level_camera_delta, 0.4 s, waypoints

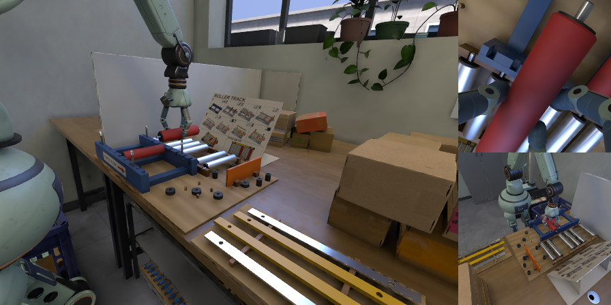R -171 200 746, 0 100 0, -73 0 68, 38, tips 0 -34 147, 19 14 144, -19 14 144. Base. Camera 1108, 2 34 94, 100 -6 0

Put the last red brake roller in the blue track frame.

R460513430499500500484t500518494i492492495m509492495 B500500500
